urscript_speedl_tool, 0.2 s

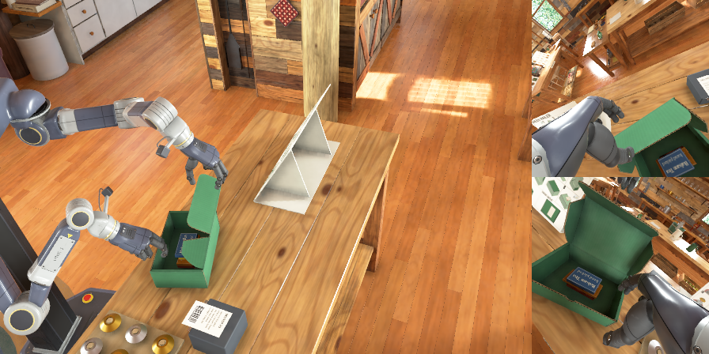R -431 1026 871, 3 99 15, 99 -1 -11, 81, tips 15 -1 125, 23 94 125, 6 95 125, -10 40 66, -21 39 59. L -245 865 974, -15 99 1, -99 -15 7, 54, tips 15 -12 124, 23 -82 125, 7 -81 125, -10 -40 66, -21 -39 60. Base. Camera 1169, -6 66 75, 100 9 0

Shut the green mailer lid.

speedl(in_tool([-0.210, 0.063, -0.076, 0.05, 0.59, 0.16]), a=5) # right
rq_move(40) # right
set_thumb([0.000, 0.000, 0.000]) # right
set_index([0.000, 0.000, 0.000]) # right
set_middle([0.000, 0.000, 0.000]) # right
set_ring([0.000, 0.000, 0.000]) # right
set_little([-0.002, 0.000, 0.006]) # right
speedl(in_tool([0.001, -0.065, -0.002, -0.12, -0.02, 0.02]), a=5) # left
rq_move(110) # left
set_thumb([0.000, 0.000, 0.000]) # left
set_index([0.000, 0.000, 0.000]) # left
set_middle([0.000, 0.000, 0.000]) # left
set_ring([0.000, 0.000, 0.000]) # left
set_little([0.000, 0.000, 0.000]) # left
set_base([0.000, 0.000, 0.00])
